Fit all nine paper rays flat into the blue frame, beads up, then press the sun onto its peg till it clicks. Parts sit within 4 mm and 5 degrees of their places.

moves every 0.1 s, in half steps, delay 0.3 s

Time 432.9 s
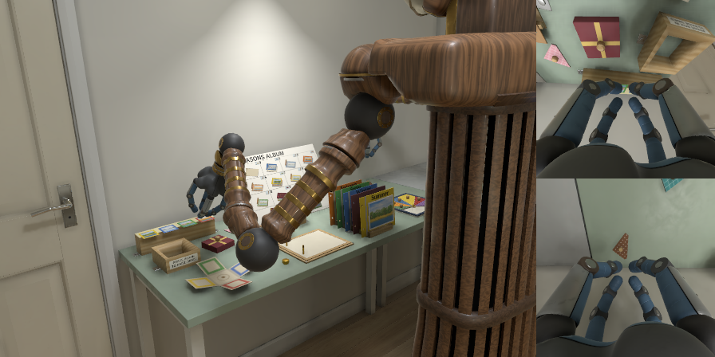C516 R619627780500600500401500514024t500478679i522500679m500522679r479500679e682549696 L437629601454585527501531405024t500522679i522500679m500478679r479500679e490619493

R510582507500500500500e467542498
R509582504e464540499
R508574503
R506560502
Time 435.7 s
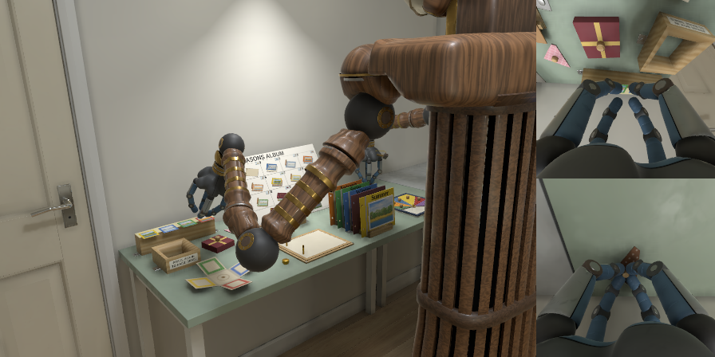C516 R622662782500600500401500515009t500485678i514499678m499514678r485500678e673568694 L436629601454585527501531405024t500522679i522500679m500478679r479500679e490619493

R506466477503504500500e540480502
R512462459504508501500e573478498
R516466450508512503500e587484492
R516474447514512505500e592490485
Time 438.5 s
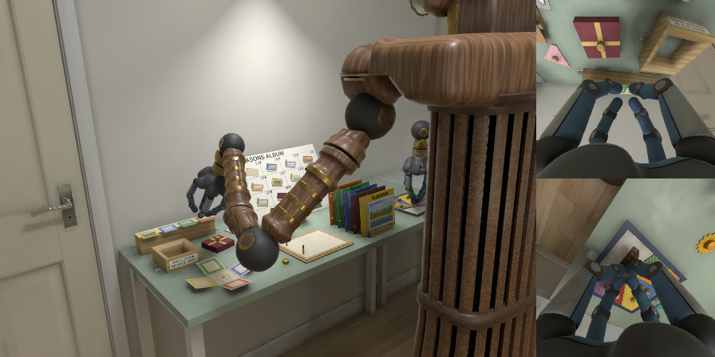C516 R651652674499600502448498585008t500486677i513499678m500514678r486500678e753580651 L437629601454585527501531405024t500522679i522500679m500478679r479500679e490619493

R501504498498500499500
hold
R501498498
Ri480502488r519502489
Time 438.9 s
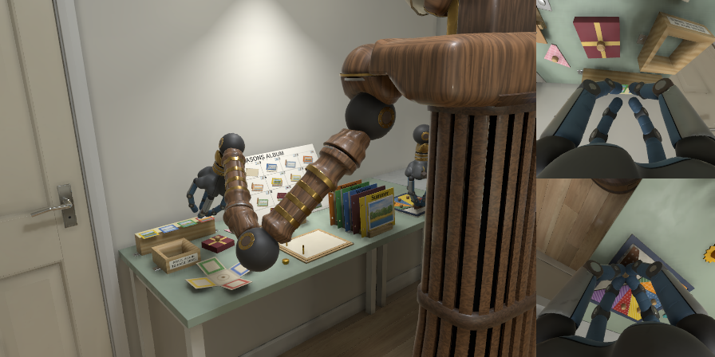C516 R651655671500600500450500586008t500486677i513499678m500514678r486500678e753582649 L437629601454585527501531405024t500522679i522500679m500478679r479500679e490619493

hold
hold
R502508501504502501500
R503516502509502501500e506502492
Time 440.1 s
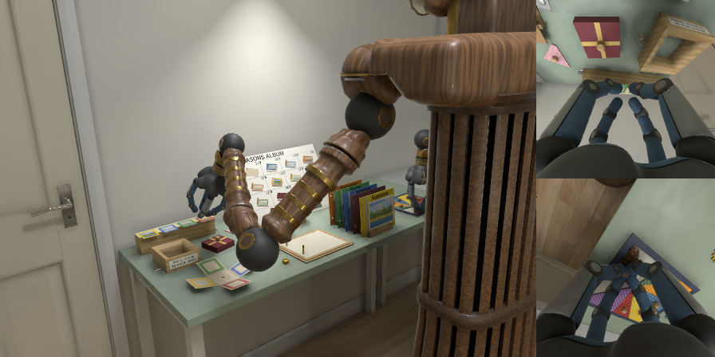C516 R652660672499600504451496587008t500486677i514499678m500514678r486500678e754584647 L437629601454585527501531405024t500522679i522500679m500478679r479500679e490619493

R500500497496500499500
R500500497496500499500
R501500498496500499500
R501500498
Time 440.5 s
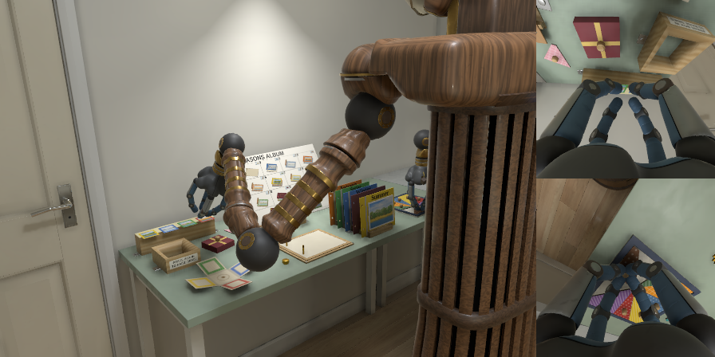C516 R651660671499600502451498587008t500486677i514499678m500514678r486500678e753584648 L437629601454585527501531405024t500522679i522500679m500478679r479500679e490619493

R501502498
hold
R501502498
hold
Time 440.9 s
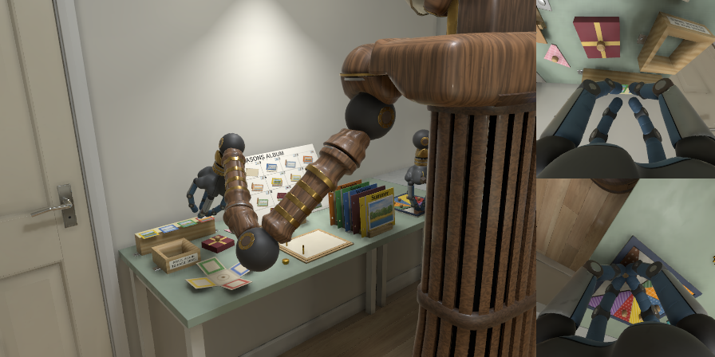C516 R651660671500600500451500587008t500486677i513499678m500514678r486500678e753584649 L437629601454585527501531405024t500522679i522500679m500478679r479500679e490619493

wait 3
Rt500505497i489501494m500490494r510501494
R501500498t500501500i499500500m500499500r501500500
Rt500499500i501500500m500501500r499500500
R501500498t500498500i502500500m500501500r499500500
R501500498t500498499i502500499m500502499r498500499
Rt500497499i503500499m500503499r497500499
R501498498t500497500i504500500m500504500r496500500
Ri504500500m500504500r496500500
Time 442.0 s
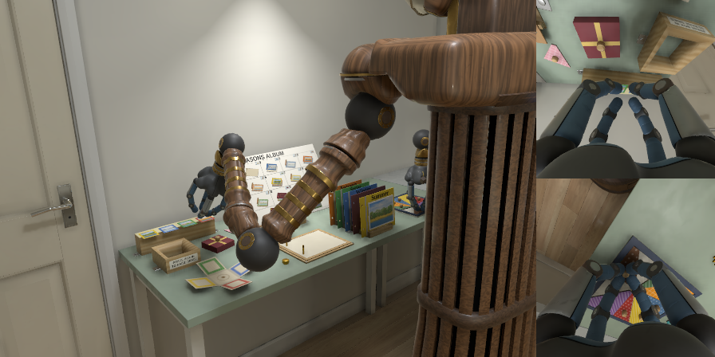C516 R651660671500600500451500587013t500484678i516499678m500516678r484500678e753584648 L437629601454585527501531405024t500522679i522500679m500478679r479500679e490619493

Rt500498501i504501501m500503501r497500501
Rt500498501
R501498498t500498501r499500501
R500490500m500501500
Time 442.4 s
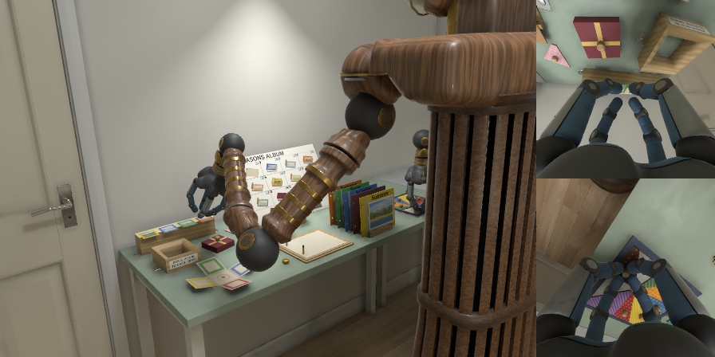C516 R651660671500600500451500587019t500481678i519499678m500520678r480500678e753584649 L437629601454585527501531405024t500522679i522500679m500478679r479500679e490619493

R499478502
R492468514504504501500
R487462532508510503500
R477460555516518505500
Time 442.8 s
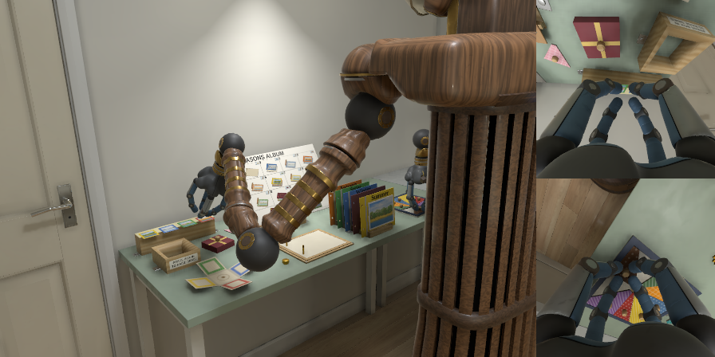C516 R651658671500600500451500587022t500479678i521500679m500521678r479500679e753583649 L437629601454585527501531405024t500522679i522500679m500478679r479500679e490619493

R469460574527522507500
R462464583527524510500e476504527
R461466588520524510500e469506532
R461466591510524510500e459504539
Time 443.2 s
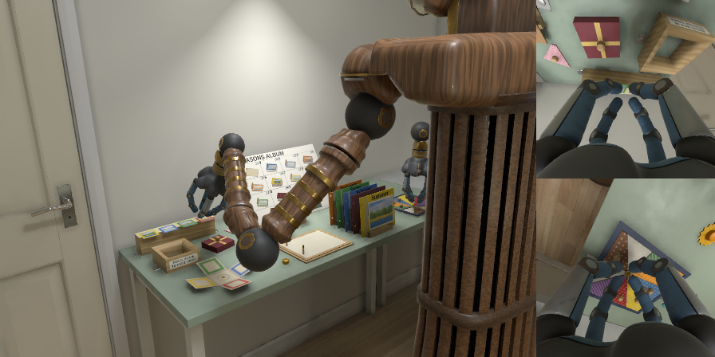C516 R646649684497599512462487592023t500479679i521500679m500521678r479500679e750583653 L437629601454585527501531405024t500522679i522500679m500478679r479500679e490619493

R460466592500524507500e448496551
R462466593487524501500e431484568
R460466592477524498500e418474576
R464468580474522496500e418472569
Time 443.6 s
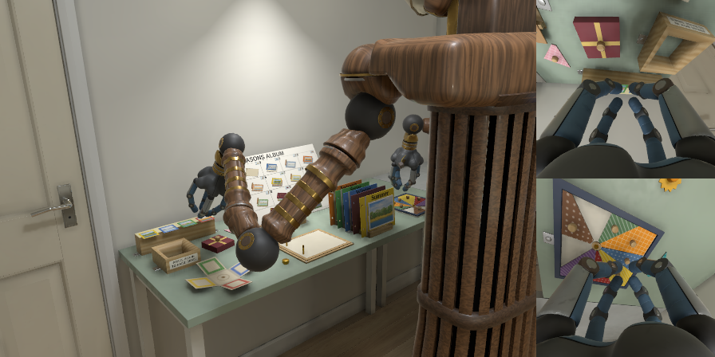C516 R638642702494598521479478595023t500479679i521500679m500521678r479500679e741583663 L437629601454585527501531405024t500522679i522500679m500478679r479500679e490619493

R472472566479518495500e427472556
R482480546490512497500e449480537
R487488528496508499500e470488520
R496492512500504500500e486494509
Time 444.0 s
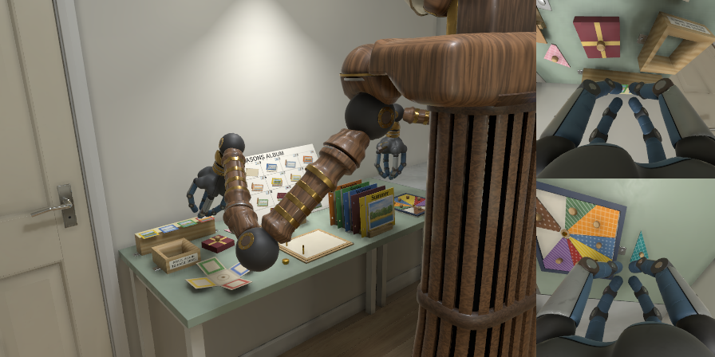C516 R629635723500600501497498600023t500479679i521500679m500521678r479500679e724576678 L436629602454585527501531405024t500522679i522500679m500478679r479500679e490619493

hold
hold
hold
hold
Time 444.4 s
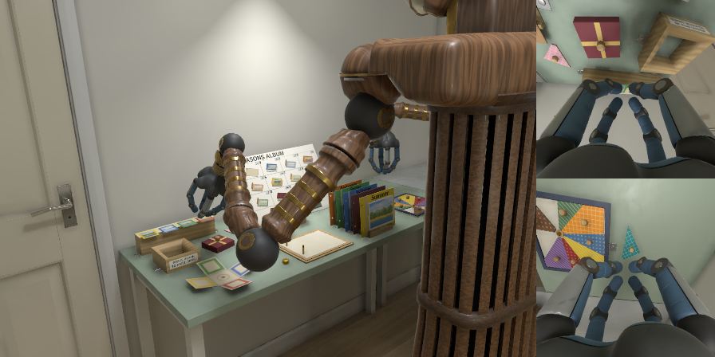C516 R627633726500600499501501600023t500479679i521500679m500521678r479500679e720575680 L437629601454585527501531405024t500522679i522500679m500478679r479500679e490619493

R498514499500498500500
R494530501500496500500
R490548503502492501500
R488564503502488501500
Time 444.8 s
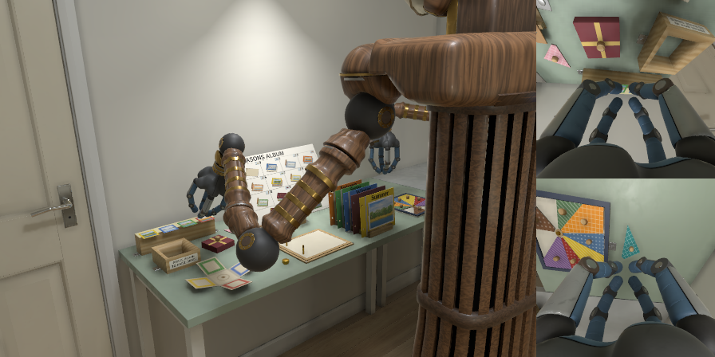C516 R627634727500600500501500600023t500479679i521500679m500521678r479500679e720575680 L437629601454585527501531405024t500522679i522500679m500478679r479500679e490619493

R486574502500488500500e481528499
R486574502500488500500e480526500
R492564501503492500500e485526497
R497550500503496500500e489522495
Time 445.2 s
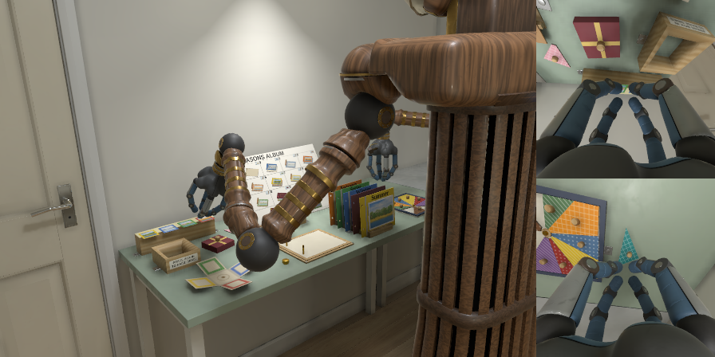C516 R625646728500600499494501600023t500479679i521500679m500521678r479500679e717581679 L437629601454585527501531405024t500522679i522500679m500478679r479500679e490619493

R500534500
R501524498
R501510498
Rr499500500
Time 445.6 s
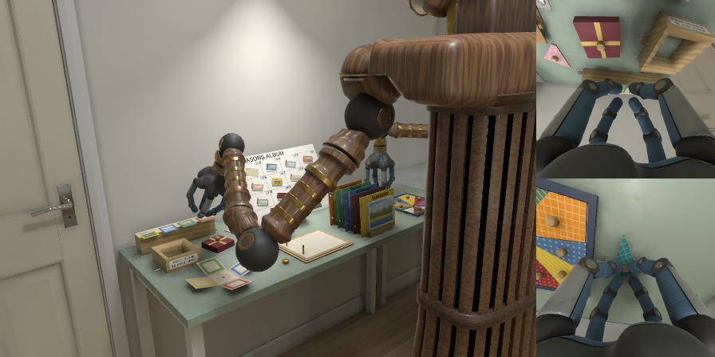C516 R623660728501600500488500599023t500479679i521500679m500521678r479500679e714586678 L437629601454585527501531405024t500522679i522500679m500478679r479500679e490619493

Rt500499501
Rt500498501i501500501r498500501
Ri502500501
hold
hold
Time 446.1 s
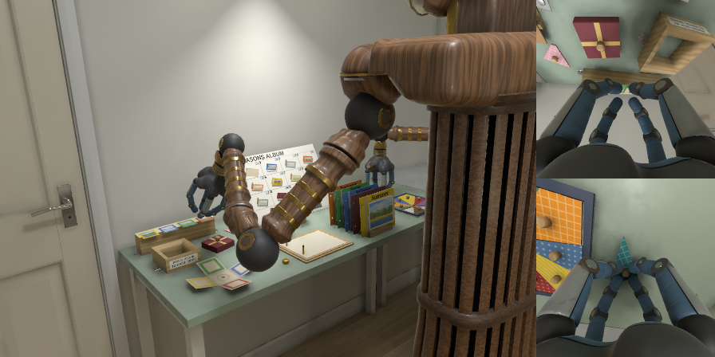C516 R623661728500600500488500599022t500479678i521500678m500521678r479500679e714587678 L437629601454585527501531405024t500522679i522500679m500478679r479500679e490619493

R501502498500498500500t500504501i496500501m500496501r504500501
Rr504500500
R501502498t500505500i495500500m500495500r505500500
Rt500506500i494500500m500494500r506500500
Rt500501500i494500500m500494500r505500500
Ri500499500m500495500r506500500
Rt500504497i495499497m501496497r505500497
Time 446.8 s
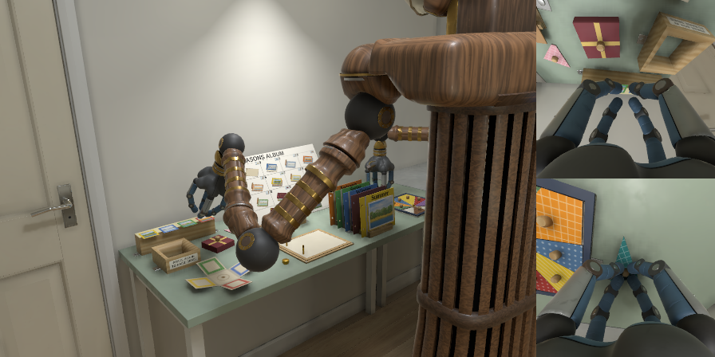C516 R623661728500600500488500599014t500484679i517500679m500517679r483500679e714587678 L436629601454585527501531405024t500522679i522500679m500478679r479500679e490619493

Rt500511495i488500493m501489493r512500493
Rt500516491i479500487m500483488r518501488
R501500498t500516491i478500487m500480488r520500487
R501490498
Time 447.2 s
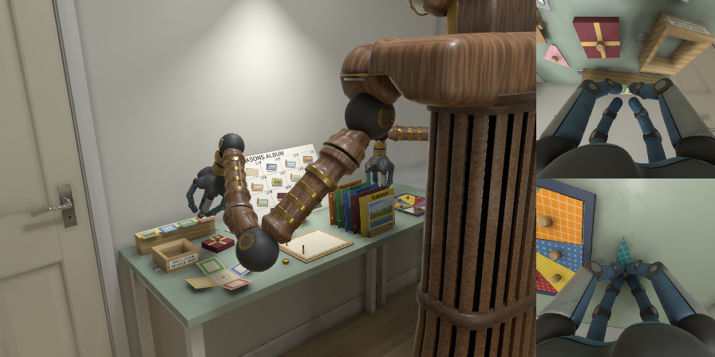C516 R623661728500600500488500599010t500484679i516500679m500514679r486500679e714587678 L436629601454585527501531405024t500522679i522500679m500478679r479500679e490619493

R501472498m500480488
R502446497502498501500
R506432492502490501500e509464511
R515444483504474501500e525466503
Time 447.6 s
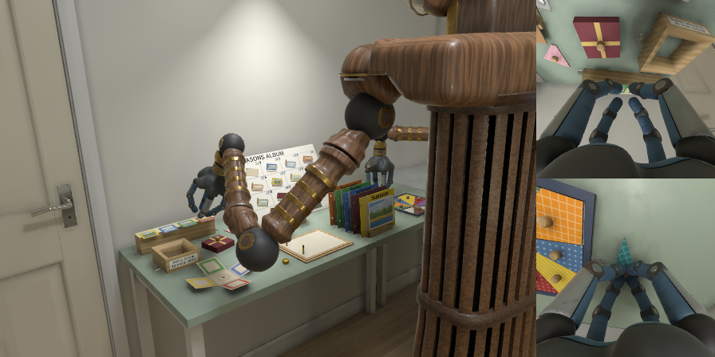C516 R623660728500600500488500599008t500486679i514501679m500514679r487500679e715586678 L437629602454585527501531405024t500522679i522500679m500478679r479500679e490619493

R522466474510458503500e540476489
R525484466518450503500
R527492466523452502500
R527500466524454500500
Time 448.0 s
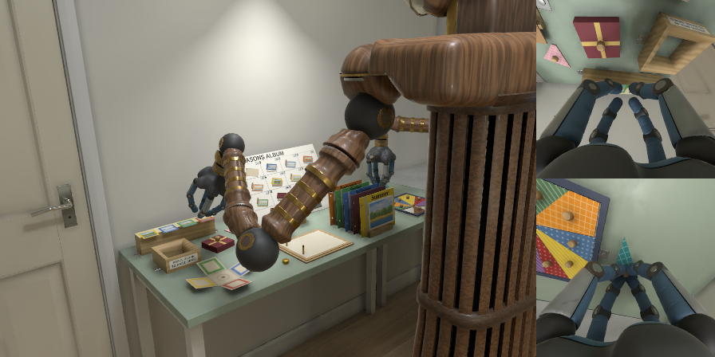C516 R625648726499600504473496596008t500486679i514501679m500514679r487500679e721579678 L437629601454585527501531405024t500522679i522500679m500478679r479500679e490619493

R526502464526454499500
R526502464528456496500e553482467
R527502463526456492500
R528502461523456489500
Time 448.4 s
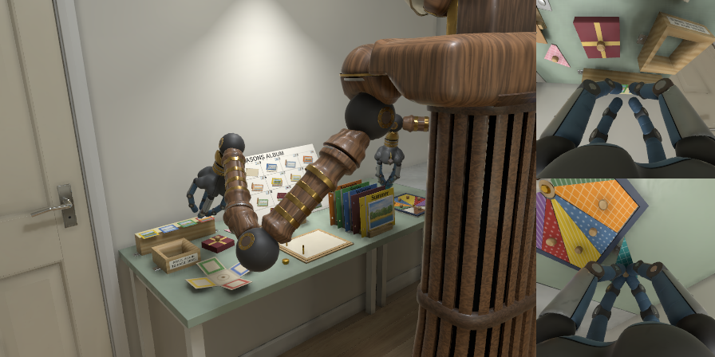C516 R630647719494598521440480578008t500486679i514501679m500514679r487500679e735578670 L437629601454585527501531405024t500522679i522500679m500478679r479500679e490619493

R528504461519454487500
R530504462513452482500
R530504462507452480500e520444497
R528504461504454478500e515440503
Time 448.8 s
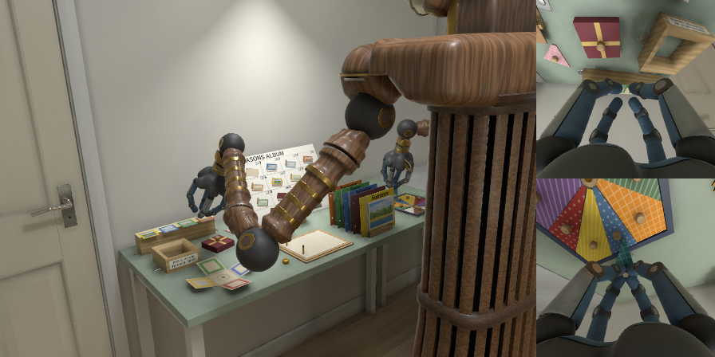C516 R636647711490592537416473547008t500486679i514501679m500514679r487500679e745572663 L437629601454585527501531405024t500522679i522500679m500478679r479500679e490619493

R528504461502454477500e511440505
R530504462502452477500e508434506
R529502464499452477500
R527502466491454479500i479498487r519498488
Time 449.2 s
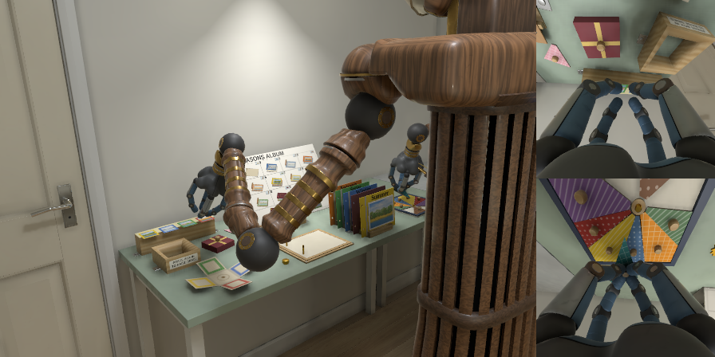C516 R642649703491592539402486511008t500486679i514501679m500514679r487500679e750559662 L437629601454585527501531405024t500522679i522500679m500478679r479500679e490619493

R527502466485454479500
R526502467482454480500
R525502469479456482500
R524504470475456484500
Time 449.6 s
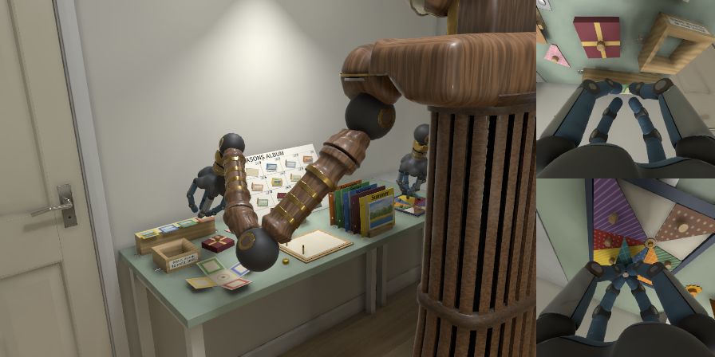C516 R649650695493594533403502474008t500486679i514501679m500514679r487500679e750544664 L437629601454585527501531405024t500522679i522500679m500478679r479500679e490619493

R525504469475454487500
R525504469477454491500
R527504470479454492500
R523506472485458494500
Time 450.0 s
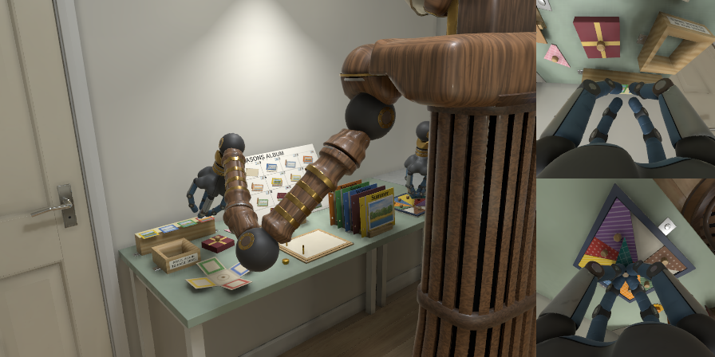C516 R654651687497599516420507441008t500486679i514501679m500513678r487500679e746529666 L437629601454585527501531405024t500522679i522500679m500478679r479500679e490619493

R519508477490464497500
R514512481496474499500
R509512487498484499500
R505508494498492499500
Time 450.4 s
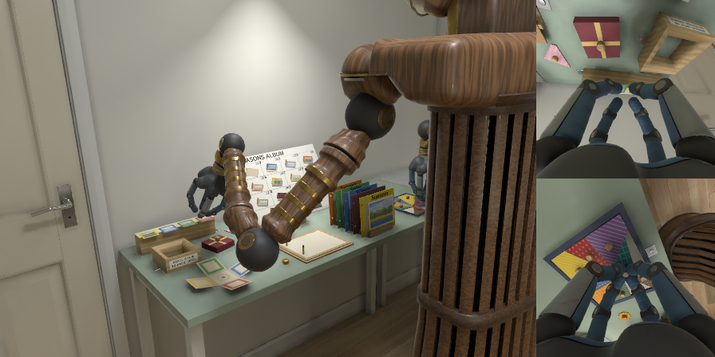C516 R659652681500600502444501417008t500486679i514501679m500513678r487500679e745523666 L437629601454585527501531405024t500522679i522500679m500478679r479500679e490619493

hold
R501500498
hold
hold
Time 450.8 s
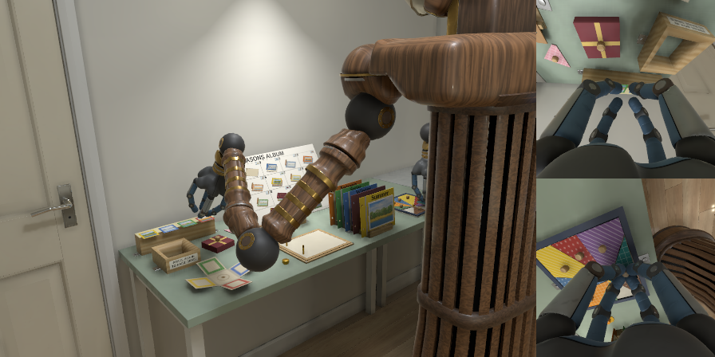C516 R661655679500600500454500411008t500486679i514501679m500513678r487500679e745524666 L437629601454585527501531405024t500522679i522500679m500478679r479500679e490619493

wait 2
R498502499498500496500
R500506497494498491500e467496528
R500508497494498488500
R500510497495498489500
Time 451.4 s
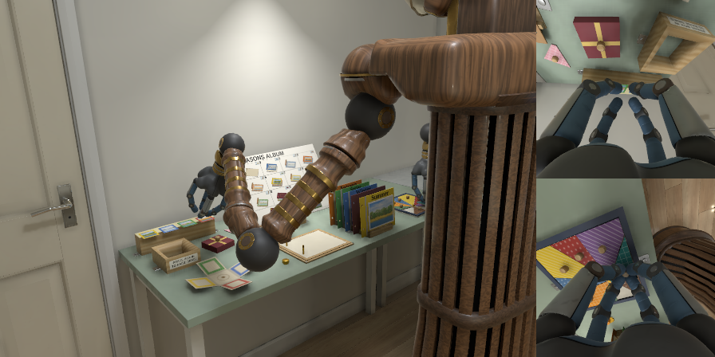C516 R661655679501600500453500412008t500486679i514501679m500513678r487500679e744524667 L437629601454585527501531405024t500522679i522500679m500478679r479500679e490619493

R501510498496498495500
R501508498
R502506497
R501506498
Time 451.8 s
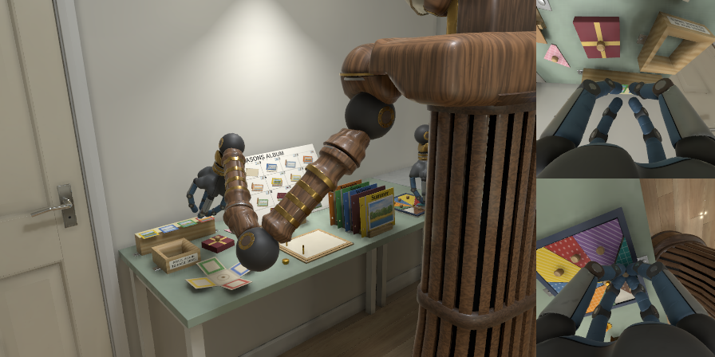C516 R661657678508600495455499411008t500486679i514501679m500513678r487500679e738524672 L436629602454585527501531405024t500522679i522500679m500478679r479500679e490619493

R500504500
R497502500
R497500500t501515492i479497487m501481488
R496498502
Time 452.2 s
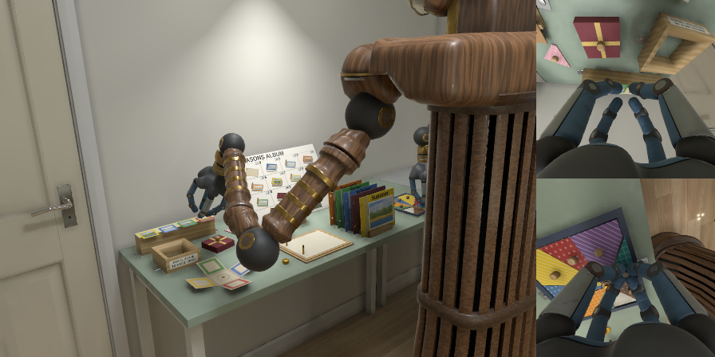C516 R661659678508600495455499411008t500486679i514501679m500513678r487500679e738526673 L437629601454585527501531405024t500522679i522500679m500478679r479500679e490619493

R499500502502500501500
R500502500504500505500
R504502498506500509500
R505504496506500512500
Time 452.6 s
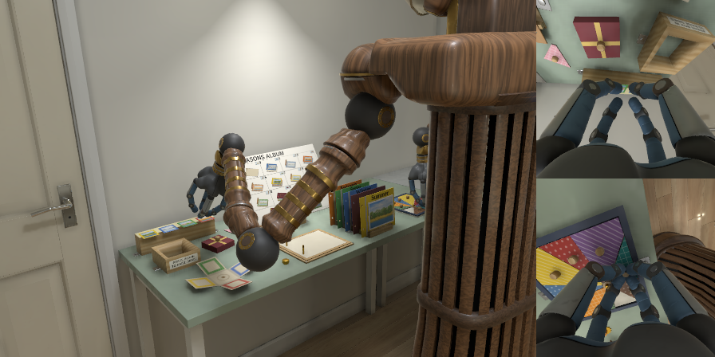C516 R660659679508600495455499411008t500486679i514500679m500513678r487500679e738526673 L437629601454585527501531405024t500522679i522500679m500478679r479500679e490619493

R504502495505500511500
R504500495
R502502497t501515491r519498488
hold
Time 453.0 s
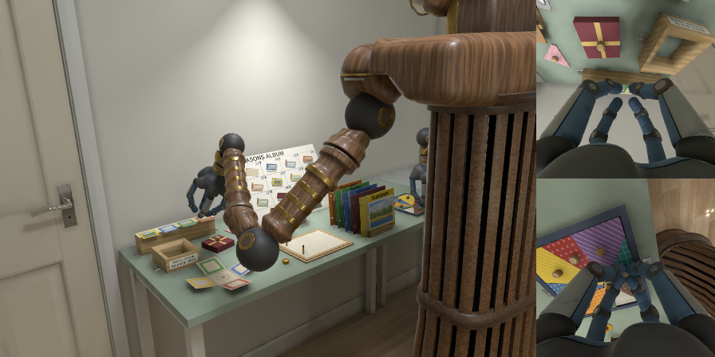C516 R661660679501600499455500411008t500486679i514500679m500513678r487500679e744527668 L437629601454585527501531405024t500522679i522500679m500478679r479500679e490619493

hold
R502502497
Rt501515491
R502504497t501515491
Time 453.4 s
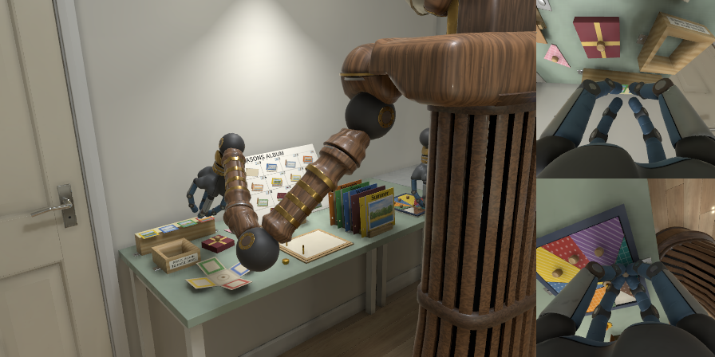C516 R661660679500600500455500411008t500486679i514500679m500513678r487500679e744528668 L437629601454585527501531405024t500522679i522500679m500478679r479500679e490619493

Rt501515491r519497488
Rt501515491
Rt501515491
Rt501515491
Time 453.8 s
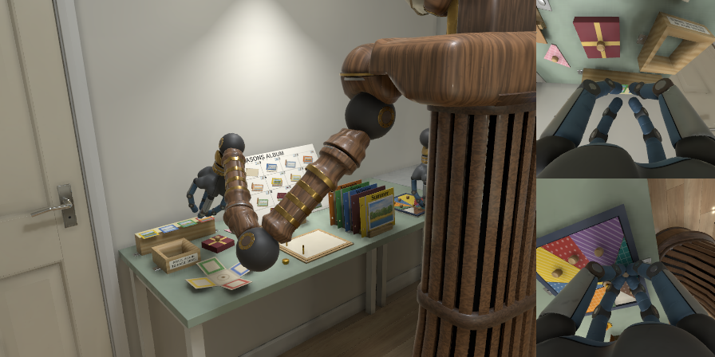C516 R661660678500600500455500411009t500486679i515500679m500514679r486500679e744528668 L437629601454585527501531405024t500522679i522500679m500478679r479500679e490619493

Rt501515491
Rt501515491
Rt501515491
Rt501515491
Rt501511494i484498491m501485492r515498492
Rt500504498i494499497m500495497r505499497
R501502498t500499500i501500500m500501500r499500500
Rt500499500i501500500m500501500r499500500
R501502498t500498500i502500500m500502500r498500500
R502500497t500497500i502500500m500502500r498500500
Rt500494500i506500500m500506500r493500500
R501500498t500493500i507500500r492500500
Rt500493500i505500500r493500500
R501500498502500501500r497500500
Ri502499501r500500501
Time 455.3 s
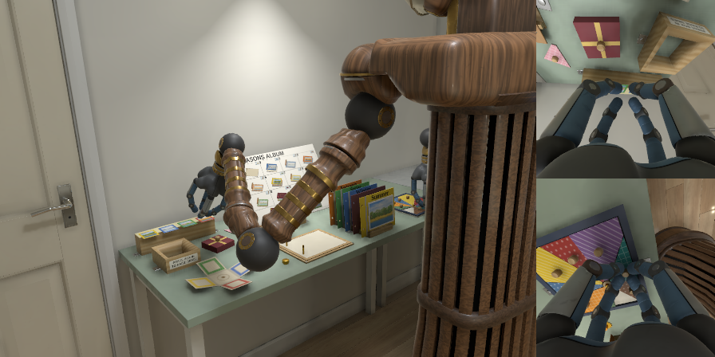C516 R661660678500600499455500411020t500480679i520501679m500520679r480500679e744528668 L437629601454585527501531405024t500522679i522500679m500478679r479500679e490619493

Rt500501500i501499501r501500500
R501498498t500503499i497500499m500496498r504500498 L502500501
R501488498500502500500t500507497i491500496m500490495r510500495 L506500512495504496500
R500476503500504500500t500509496i487500493m500486493r513500493 L508500526490508493500
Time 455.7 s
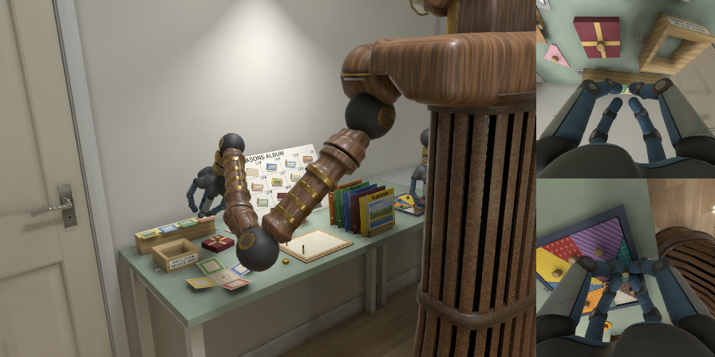C516 R661660678500600500455500411026t500476679i521500678m500521679r477500679e745528667 L437629601454585527501531405024t500522679i522500679m500478679r479500679e490619493

R506458519504512498500t500507497i490500495m500491495r510500495 L513502547487514491500
R510442537510522497500t500496503i508500504m500509504r493500504 L520508568485520487500
R513434554519530501500e506452477 L525508585485524487500
R518434567526538504500 L528508594487528488500
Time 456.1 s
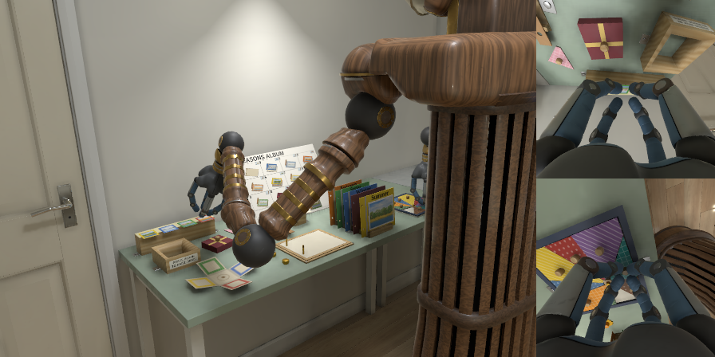C516 R662654680500600501451501413007t500485675i512499674m500511674r488499674e745524666 L439630608460588524496524403024t500522679i522500679m500478679r479500679e484615499

R520434574531542505500 L530508596485528487500
R523436574533542509500 L529510593480528483500e456442604
R526438573532540513500r499500500 L524512586474526474500e450416610
R534444572529542514500 L520514574471522469500e454400608
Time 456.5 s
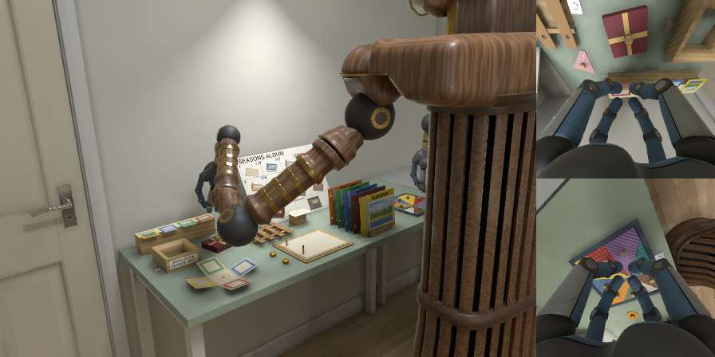C516 R665642693501599516432512428023t500478679i521500679m500521678r480500679e749514659 L444632626473594520480515403024t500522679i522500679m500478679r479500679e473606519

R557458564522544514500 L514526552479518475500e472424583
R577472554515544513500 L508542533489512482500e494470553
R589484540509542511500 L503542512
R597494533506542509500 L500530500501502498500
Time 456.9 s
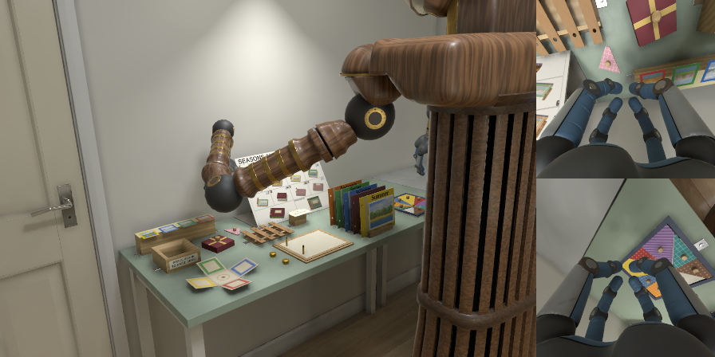C516 R671628711501593537411518458024t500478679i522500679m500522679r479500679e758513649 L450636644494600503464501407024t500522679i522500679m500478679r479500679e464588541

R598498532503542510500 L499516494
R598500529503540510500e525514462
R598500522501542508500e519506467
R600500508498544506500e515504469
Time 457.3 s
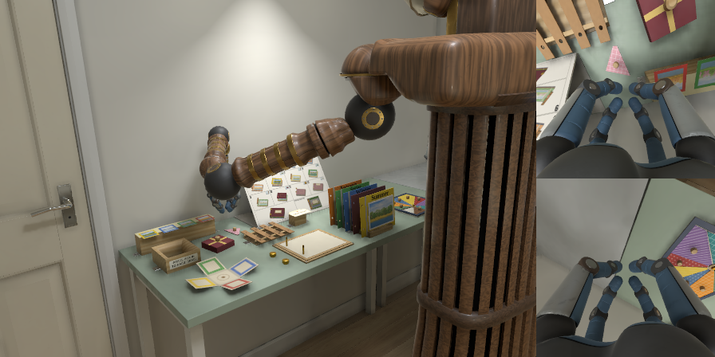C516 R692626720507591541401511491024t500478679i522500679m500522679r478500679e766517637 L451644646500600500460500408024t500522679i522500679m500478679r479500679e465589544

R596502483498544506500e521508458
R588506460498542506500e525510449
R574506452501536506500e523510448
R558506453504530505500e507474460
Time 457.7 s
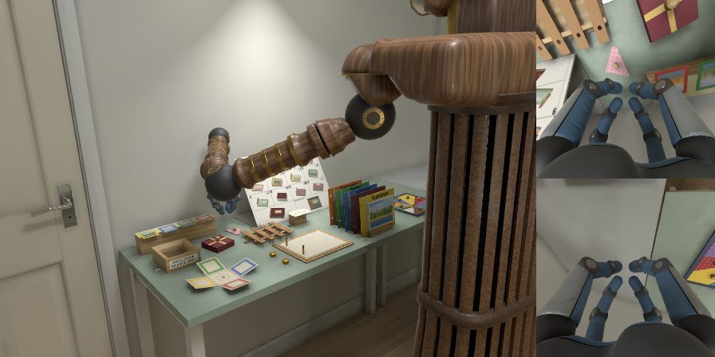C516 R715626724514592537403505524024t500478679i522500679m500522679r478500679e772518627 L451645646500600500460500408024t500522679i522500679m500478679r479500679e465589544

R551506453506528505500e482418480
R551504453509528504500e467390491
R548502454508524506500e465404494
R539502464506518505500e474434496
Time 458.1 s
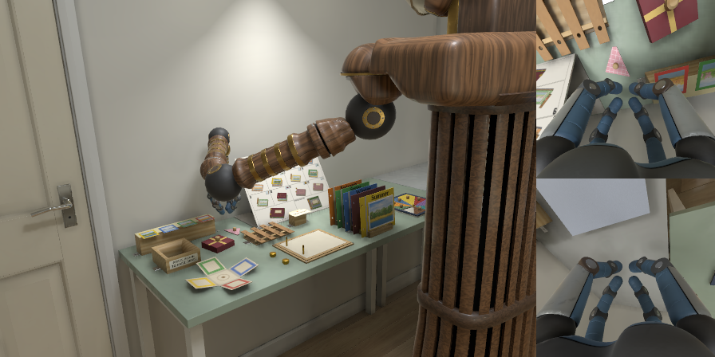C516 R731628714518592534413499549024t500478679i522500679m500522679r478500679e773511617 L451644646500600500460500408024t500522679i522500679m500478679r479500679e465589544

R525502476505512504500e482462501
R511500488502506501500
hold
hold
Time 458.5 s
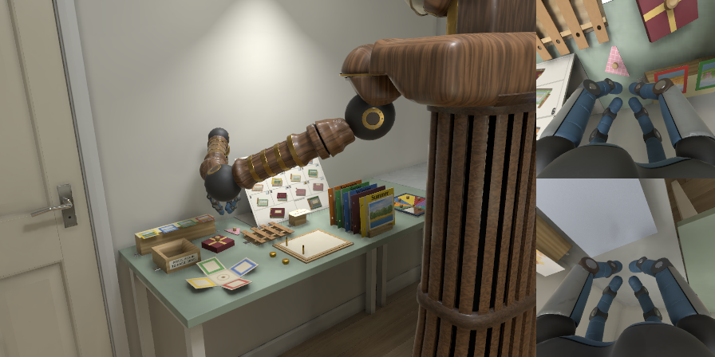C516 R740629706521591537422493562024t500478679i522500679m500522679r478500679e768495614 L451645646500600500460500408024t500522679i522500679m500478679r479500679e465589544

hold
R500498497
hold
hold
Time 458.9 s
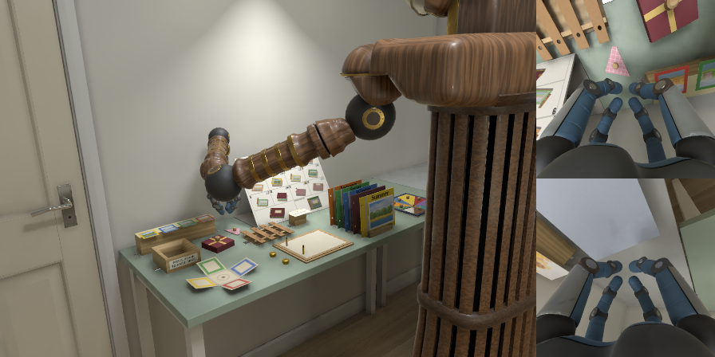C516 R741630705521591537423492564024t500478679i522500679m500522679r478500679e767494615 L451645646500600500460500408024t500522679i522500679m500478679r479500679e465589544

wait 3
L497500498
hold
hold
L502500497
L510510490498504499500
